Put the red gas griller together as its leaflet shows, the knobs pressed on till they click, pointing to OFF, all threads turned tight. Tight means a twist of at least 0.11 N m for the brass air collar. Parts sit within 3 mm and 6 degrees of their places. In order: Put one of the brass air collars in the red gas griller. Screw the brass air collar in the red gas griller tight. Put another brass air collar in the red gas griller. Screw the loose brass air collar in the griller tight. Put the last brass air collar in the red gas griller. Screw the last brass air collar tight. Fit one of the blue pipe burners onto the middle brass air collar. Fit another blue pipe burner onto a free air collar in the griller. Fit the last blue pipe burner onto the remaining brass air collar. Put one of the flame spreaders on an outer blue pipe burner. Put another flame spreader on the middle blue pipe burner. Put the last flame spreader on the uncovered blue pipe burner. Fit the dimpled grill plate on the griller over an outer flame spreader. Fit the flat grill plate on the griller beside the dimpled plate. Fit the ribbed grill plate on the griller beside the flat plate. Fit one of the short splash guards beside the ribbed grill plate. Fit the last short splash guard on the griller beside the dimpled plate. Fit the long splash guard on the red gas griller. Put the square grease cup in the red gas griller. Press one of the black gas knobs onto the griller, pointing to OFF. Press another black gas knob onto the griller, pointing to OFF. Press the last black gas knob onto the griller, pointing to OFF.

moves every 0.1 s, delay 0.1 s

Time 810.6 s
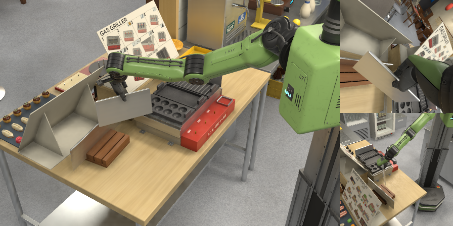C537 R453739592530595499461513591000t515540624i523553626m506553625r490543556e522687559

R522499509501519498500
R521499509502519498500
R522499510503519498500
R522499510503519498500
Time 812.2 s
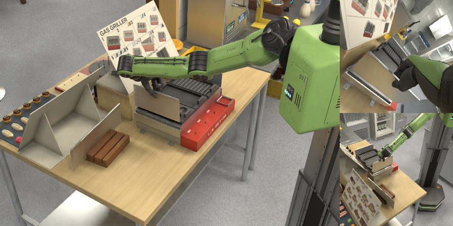C537 R484744605529595493553490585000t514540624i523552626m506553625r490543556e526686564

hold
hold
R500500499
hold
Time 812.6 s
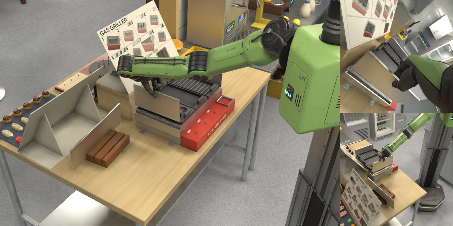C537 R484744605529595493552490585000t514540624i523552626m506553625r490543556e526686564

hold
hold
R502508497501500501500
R503517494501499502500
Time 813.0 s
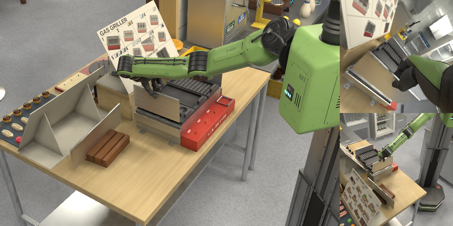C537 R484744605529595493552490585000t514540624i523552626m506553625r490543556e526686564

R502518495
R501511499
R503505504
R504501507500500499500
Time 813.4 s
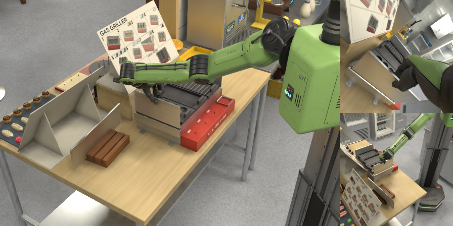C537 R485751604528596494552490585000t514540624i523552626m506553625r490543556e527689562

R504502508498500499500
R501504506496500500500
R497503504497500501500
R494501502499500503500
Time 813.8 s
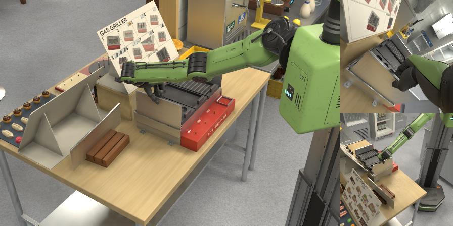C537 R486753607529595491552493585000t514540624i523552626m506553625r490543556e525687562

R496503499501500503500
R500505496502500502500
hold
hold
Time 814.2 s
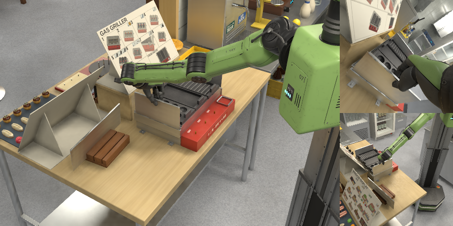C537 R484755606526596492552493585000t514540624i523552626m506553625r490543556e525687562

R499499500
hold
R500500499
R501504499500499501500
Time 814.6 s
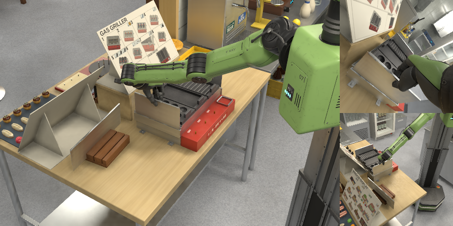C537 R484755607525596492552494585000t514540624i523552626m506553625r490543556e525687562

R501510498
R501513497500499502500
R501513497500499502500t501515494i499491496m500493496
Rt500505498i500497499m500498499
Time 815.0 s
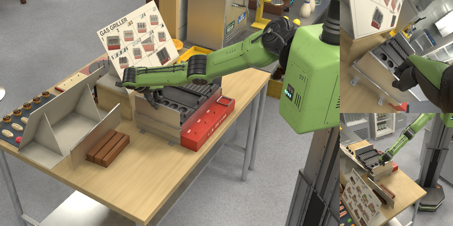C537 R485760606524597492551494586000t514540624i523552626m506553625r490543556e525688561

R501502499t500499500i500501500m500501500
Rt500498500i499502500m500502500
Rt500497500i499503500m500503500
Rt500496500i499504500m500504500
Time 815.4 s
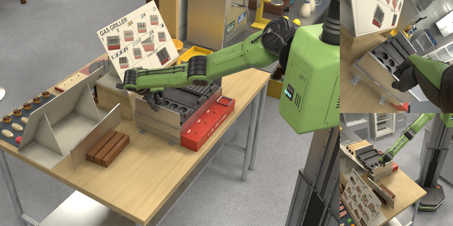C537 R485761606523597492551495586002t515537624i523555626m506555625r490543556e525689560

Rt500495500i500507500m500506500r500498504
R500500500m500505500r500497506
Rr500497507
Rr500499506
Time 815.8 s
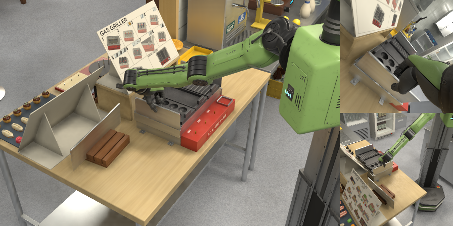C537 R485761606523597492551495586014t514533624i523561626m506561625r490540561e525689560

R500497500i501500499m500501500
R498484500500499498500
R496470500500497496500
R490459501499493497500
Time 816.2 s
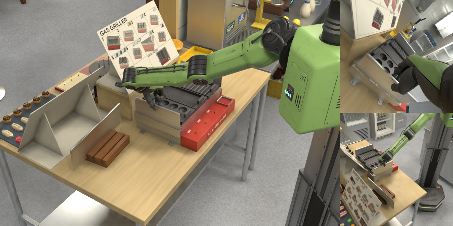C537 R484757606525596493550494587014t515532624i524561625m506562625r490540565e525689561

R484457502497488498500
R481466501497484500500
R481478501498482501500
R483488501499481502500
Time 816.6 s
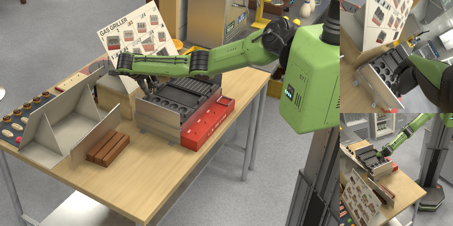C537 R478741606528596495532495594015t515532624i524562625m506562625r490540565e527686565

R484494501500481503500
R485498500501481503500
R485501500502481504500
R485503500503481504500
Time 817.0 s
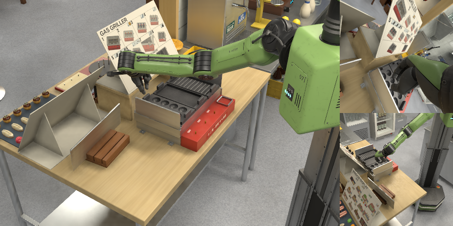C537 R471739607525597503505495600015t515532624i524562625m506562625r490540565e530688568

R486506500503482504500
R487511500502482504500
R487516500502482504500
R488525500500483504500
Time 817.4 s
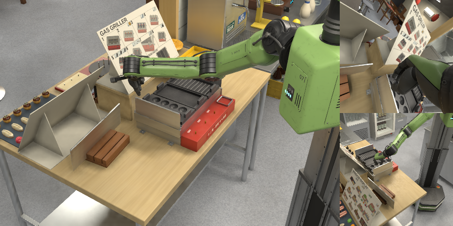C537 R465742608518598513479491597015t515532624i524562625m506562625r490540565e535690570

R490530500499487504500
R495522500499492503500
R498508500
hold
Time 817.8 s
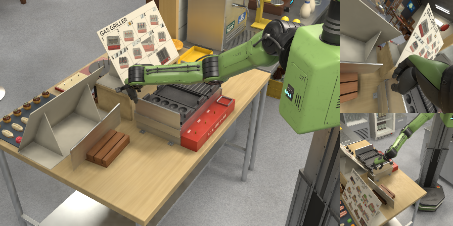C537 R461752608511598515463491593015t515532624i524562625m506562625r490540565e538693569

hold
B500500501
B500500504
B500500509
B500500515
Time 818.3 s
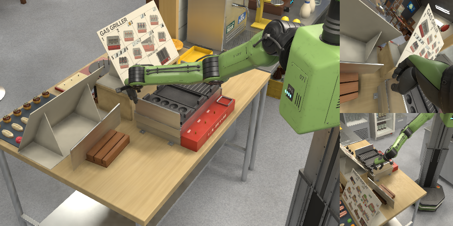C537 R461752607511598515463490592015t515532624i524562625m506562625r490540565e538693569

B500500522
R499500499 B500500528
B500500534
R500500499 B500500540
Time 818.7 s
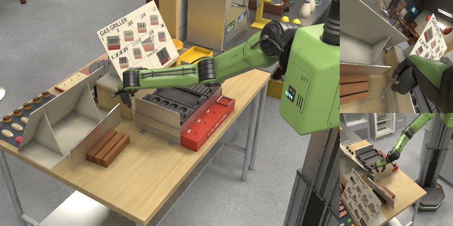C537 R454752599510598515458491590015t515532624i524562625m506562625r490540565e533693564

B500500546
R500499499500500499500 B500500552
B500500557
R500500498500500500500 B500500561
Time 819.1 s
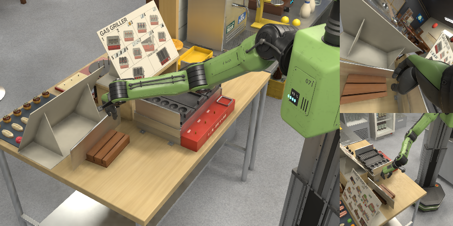C537 R440752577508598516446491584015t515532624i524562625m506562625r490540565e523693553

B500500565
B500500569
B500500573
R500499499 B500500577
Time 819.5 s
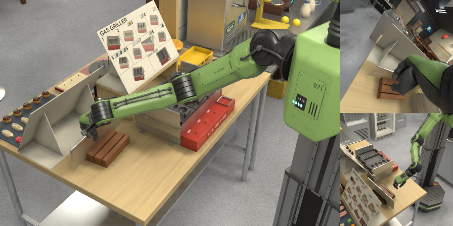C537 R425752543505598517431491572015t515532624i524562625m506562625r490540565e512693536

B500500581
B500500583
B500500584
B500500586
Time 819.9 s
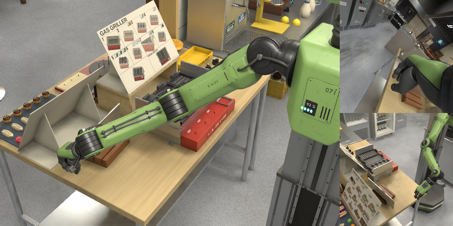C537 R417752499501598518416491554015t515532624i524562625m506562625r490540565e502693512

B500500587
B500500588
B500500589
B500500589
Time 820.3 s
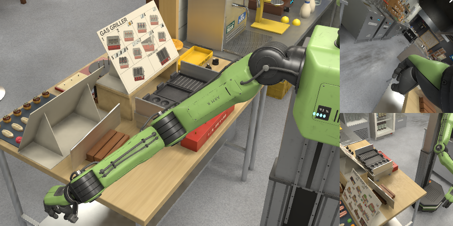C537 R419752450497598518405491531015t515532624i524562625m506562625r490540565e499693484

B500500587
B500500586
B500500584
B500500582
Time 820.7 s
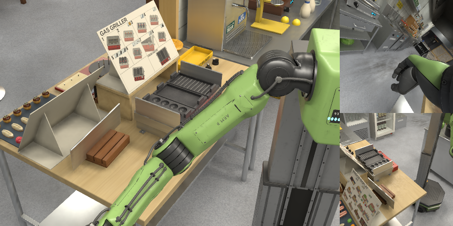C537 R434752402492598516401491506015t515532624i524562625m506562625r490540565e502693456

B500500580
B500500577
B500500573
B500500569
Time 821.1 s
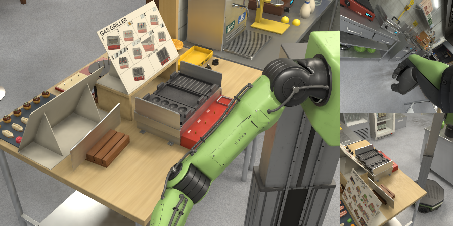C537 R458752364489598514402491483015t515532624i524562625m506562625r490540565e512693431

B500500564
B500500560
B500500555
R499500500 B500500550
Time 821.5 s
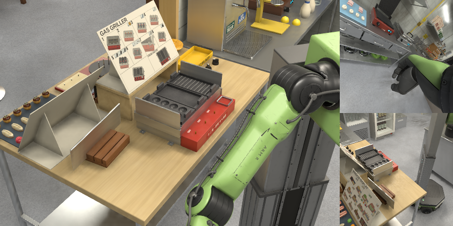C537 R484752337486598512407491464015t515532624i524562625m506562625r490540565e524693414

B500500544
B500500538
R500500501 B500500532
B500500526
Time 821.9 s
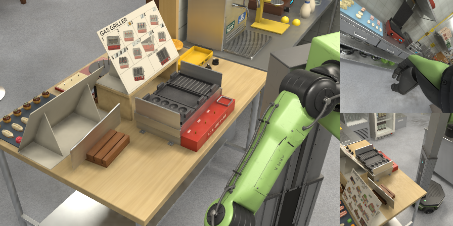C537 R504752321485598510413491452015t515532624i524562625m506562625r490540565e534693403

B500500521
B500500514
R499500500 B500500507
B498500500
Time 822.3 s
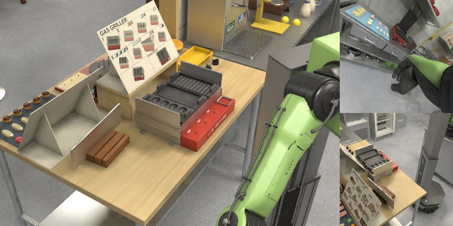C537 R514752316484598509416491447015t515532624i524562625m506562625r490540565e539693398

B494500492
B487500481
B479501470
R498499503 B472501461
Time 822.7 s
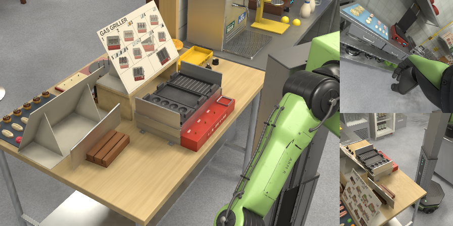C537 R511752319484598509415491448015t515532624i524562625m506562625r490540565e536693402

R497499504 B466501453
B461502446
R500499501500501500500 B455503437
R500499501 B450503432
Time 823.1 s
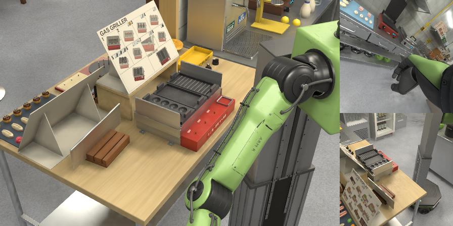C537 R483752346485598511409491460015t515532624i524562625m506562625r490540565e520693425

B446504428
R500499503 B443504422
B441505419
R501499501 B440505418
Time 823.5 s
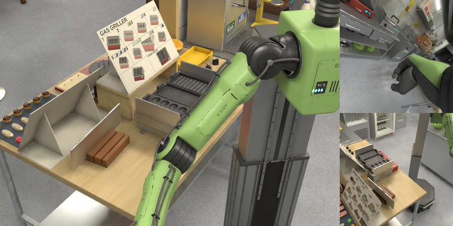C537 R448752397488598514402491481015t515532624i524562625m506562625r490540565e501693466

B439505418
B440505419
B441505420
B443504423
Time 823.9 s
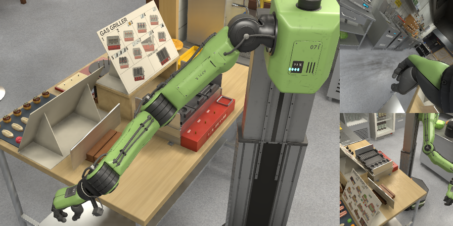C537 R422752463492598517401491506015t515532624i524562625m506562625r490540565e490693516

B446504429
B450504432
B455503438
B460503447
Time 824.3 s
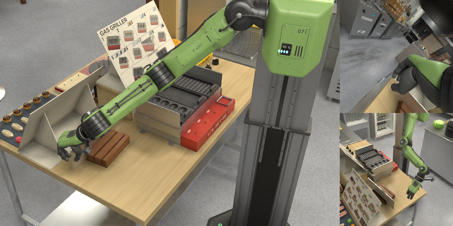C537 R413752526496598518404491527015t515532624i524562625m506562625r490540565e491693563

R501500498 B466502455
B472502463
R501500497 B479501472
R500499497 B486501481
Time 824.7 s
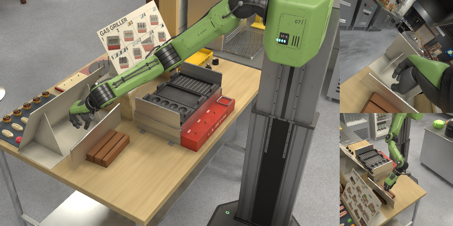C537 R415752567498598518409491541015t515532624i524562625m506562625r490540565e498693592

B493501491
R500500497500499500500
hold
R500500499
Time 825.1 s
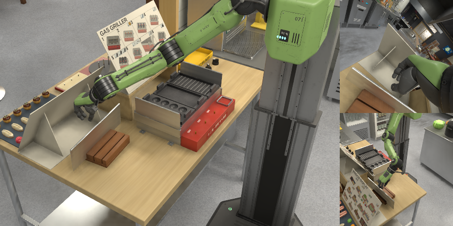C537 R417752576499598518410491543015t515532624i524562625m506562625r490540565e500693599

hold
hold
hold
hold
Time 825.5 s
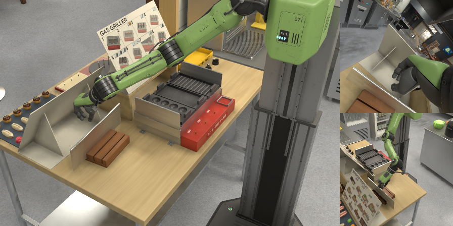C537 R417752576499598518410491543015t515532624i524562625m506562625r490540565e500693599

hold
R504501488498498501500 B500500500
R509502477496495501500
R513503467494493501500
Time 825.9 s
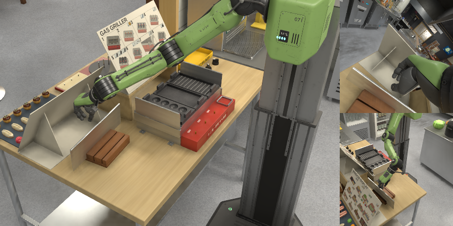C537 R417752574498599517410491542015t515532624i524562625m506562625r490540565e500694600

R514501461492493502500
R515501457491492502500
R515502457490491502500
R515504458489492502500
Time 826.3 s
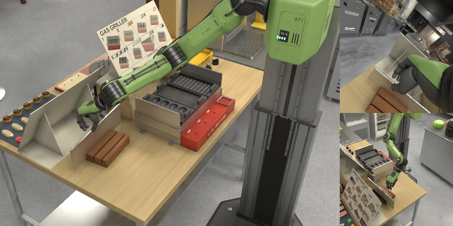C537 R423753559494600506406493533015t515532624i524562625m506562625r490540565e504698598

R515507460488493502500
R513514467490493501500
R509519475492494500500
R505514486
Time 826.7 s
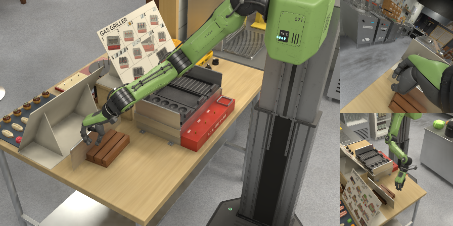C537 R428755543492599492403494525015t515532624i524562625m506562625r490540565e508702595

R502506495498499500500
hold
hold
R500499500
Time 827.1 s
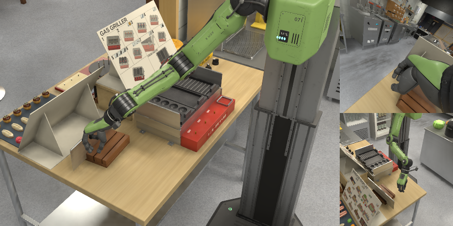C537 R430760538493599486402496521015t515532624i524562625m506562625r490540565e510703593

hold
hold
R499500500
hold
hold
